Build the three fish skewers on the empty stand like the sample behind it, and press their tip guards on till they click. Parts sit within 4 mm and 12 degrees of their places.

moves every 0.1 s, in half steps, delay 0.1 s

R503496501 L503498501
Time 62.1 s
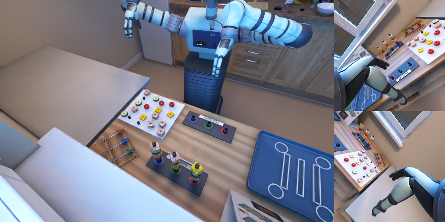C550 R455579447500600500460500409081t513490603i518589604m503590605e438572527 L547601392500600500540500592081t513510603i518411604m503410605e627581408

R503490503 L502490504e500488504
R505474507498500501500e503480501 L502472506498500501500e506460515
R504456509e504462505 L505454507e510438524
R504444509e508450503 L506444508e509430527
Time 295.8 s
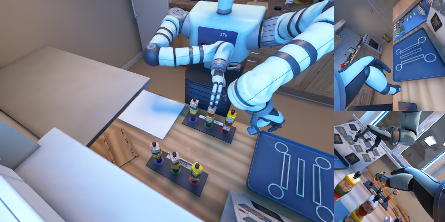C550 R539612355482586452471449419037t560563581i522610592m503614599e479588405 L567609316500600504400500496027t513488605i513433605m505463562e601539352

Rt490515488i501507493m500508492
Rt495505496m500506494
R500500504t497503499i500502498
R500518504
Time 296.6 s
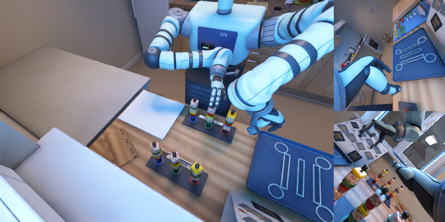C550 R538622356482586452471449419025t546587562i523621581m503629586e479594406 L567609316500600504400500496027t513488605i513433605m505463562e601539352

R497552503e502520504
R499538503e501514502
R500522504e501508502
R499512503e501504502
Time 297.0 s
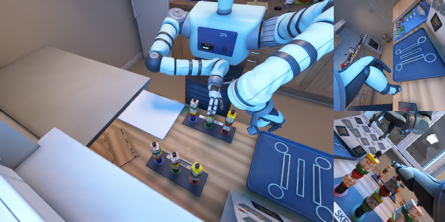C550 R538632356482586452471449419025t546587562i523621581m503629586e479598406 L567609316500600504400500496027t513488605i513433605m505463562e601539352

R499508503e501504502
R499508503e500502500
R499510503m501501499
R498514501
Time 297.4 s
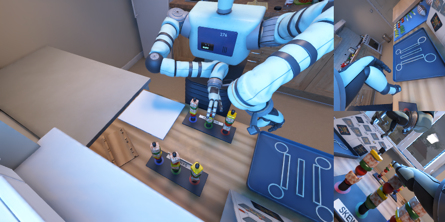C550 R538634356482586452471448419025t546587562i523621581m503629586e480599406 L567609316500600504400500496027t513488605i513433605m505463562e601539352

R498518501m501501499
R498522501m501500500
R497526499
Ri499498502m501498502
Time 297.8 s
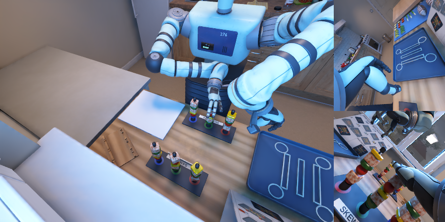C550 R538635356482585451471448420027t546587562i523622580m503632582e480599406 L567609317500600504400500496027t513488605i513433605m505463562e601539351

R497524499i498498503
hold
Ri498497503m502497503
R497522499m502497503
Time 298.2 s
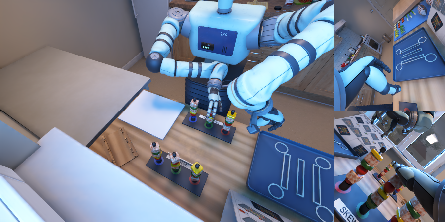C550 R538635355482585451471448420027t546587562i524622579m503631584e480599406 L567609317500600504400500496027t513488605i513433605m505463562e601540351

R499512503i497497504m502498501
R500496504m502497502e500496500
R499474503i498498503m502499500e499486498
R504454500m502500498e502480495
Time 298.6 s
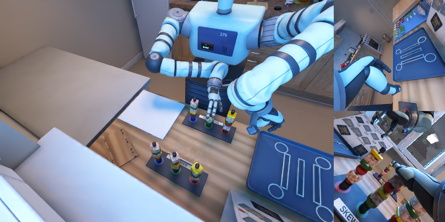C550 R538634356483586452471449419024t546587562i522620582m504627588e479599406 L567609316500600504400500496027t513488605i513433605m505463562e601540351

R533454486i500500499m500502496e531478485
R561466470i501501498m499503496e560480477
R571484463i501502498e572486476
R567500463i501502498e568492482
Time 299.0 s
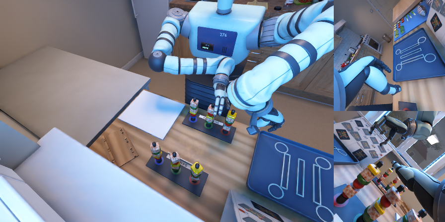C550 R545627352482586452471449419022t546587562i521619583m505625590e486595403 L567609316500600504400500496027t513488605i513433605m505463562e601539352

R544518475e548502491
R518530490497500499500e523508497
R504528500
R500518504
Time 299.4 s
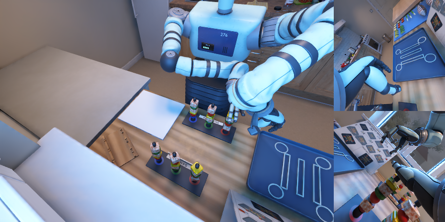C550 R555630346482586452470449420023t546587562i522621581m504626590e497595401 L567609316500600504400500496027t513488605i513433605m505463562e601539352

R500510504
R501508502
R501510502
R498512501
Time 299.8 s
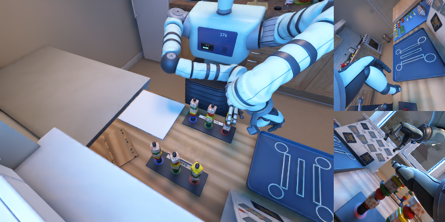C550 R555634346482586451470448420024t546587562i522621581m504626589e498597401 L567609316500600504400500496027t513488605i513433605m505463562e601539352

R498516501i500499501
R498520501m500503496
R497524499i500498502
R497526497m500503496
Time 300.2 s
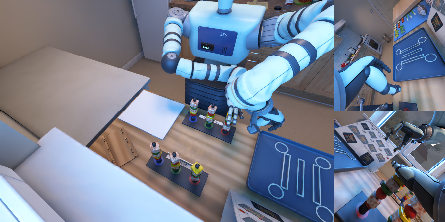C550 R555635346482585451470447420025t546587562i523622580m503628587e498598401 L567609317500600504400500496027t513488605i513433605m505463562e601539352

Rm501502496
Ri498498503m501502497
Rm502501497
Rm502500498
Rm502500497
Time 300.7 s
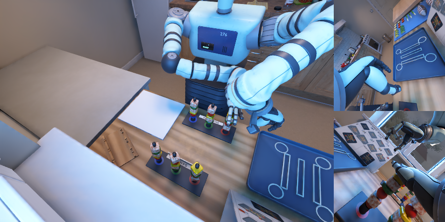C550 R555635345482585450470447420027t546587562i524623578m502630584e498598401 L567609317500600504400500496027t513488605i513433605m505463562e601540351

Ri497497505m502500498
R497522499m502500497
R496502500i497495506m502499499e497492499
R496478500i496496505m503498502
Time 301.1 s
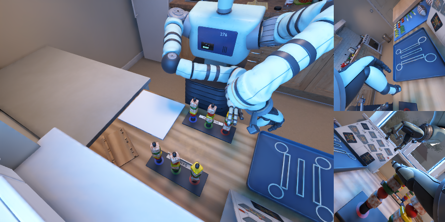C550 R555635345482585451470448420027t546587562i524623579m502631581e498598401 L567609317500600504400500496027t513488605i513433605m505463562e601540351

R496448502i496497504
R495424509i499499501m501499503e490470498
R483422527i501501499m499502500e474468500
R468432542i502500500m499501501
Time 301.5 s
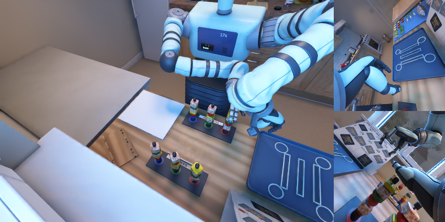C550 R554626345482586452470449419024t546587562i520619584m505629583e496593401 L567609316500600504400500496027t513488605i513433605m505463562e601539352

R454448556i501500500m499499503
R445462565i501500499e440502517
R450472556e450482515
R464478543i501502497m500500499e463460509
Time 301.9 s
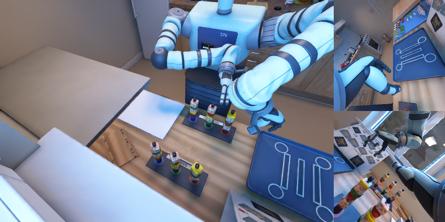C550 R545614356483586451470448420024t546587562i522618585m504630585e485591403 L567609316500600504400500496027t513488605i513433605m505463562e601539352

R478486531e476458506
R489492520e486468504
R496494510i500501499m500501498
hold
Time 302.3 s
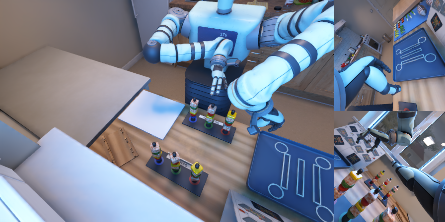C550 R540611363483585451471448420024t546587562i523620582m504628587e480583404 L567609316500600504400500496027t513488605i513433605m505463562e601539352

R497498503
hold
hold
hold
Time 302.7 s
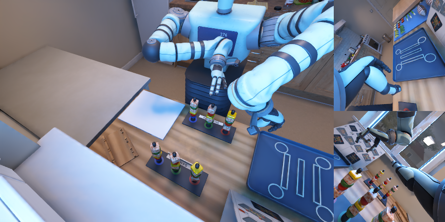C550 R539611363482586452470448420024t546587562i523621581m504627588e480582404 L567609316500600504400500496027t513488605i513433605m505463562e601539352

hold
R502498506
hold
hold
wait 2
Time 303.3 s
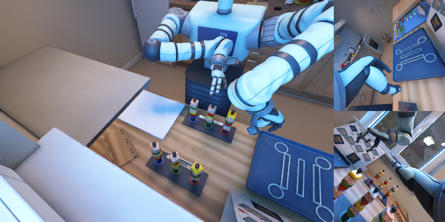C550 R539611363482586452470448420024t546587562i523621581m504627588e480582404 L567609316500600504400500496027t513488605i513433605m505463562e601539352

hold
hold
hold
hold
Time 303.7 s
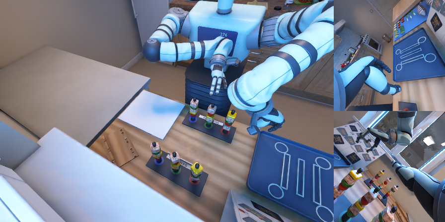C550 R539611363482586452470448420024t546587562i523621581m504627588e480582404 L567609316500600504400500496027t513488605i513433605m505463562e601539352

hold
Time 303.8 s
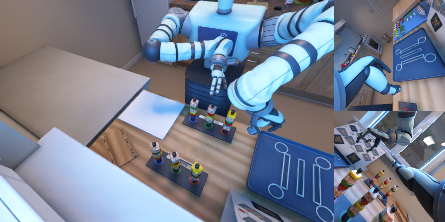C550 R539611363482586452470448420024t546587562i523621581m504627588e480582404 L567609316500600504400500496027t513488605i513433605m505463562e601539352

R500496504
done
